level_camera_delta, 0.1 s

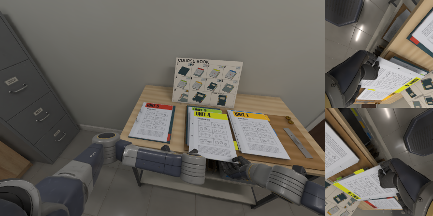R 294 524 287, -17 27 95, 6 96 -26, 0, tips 22 67 104, 21 76 126, 3 75 127, -12 78 122, -28 80 109. L 154 524 312, 48 27 83, 13 -96 23, 0, tips 22 -68 105, 21 -76 126, 3 -76 127, -13 -79 122, -28 -80 110. Base. Camera 594, 0 66 75, 100 0 0

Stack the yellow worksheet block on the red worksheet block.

R500483500501500501500t504518476i500484497m500484495r500497500l500500500 L500483500500500499500t504482475i500514498m501515496r500501500l500500500 B500500500
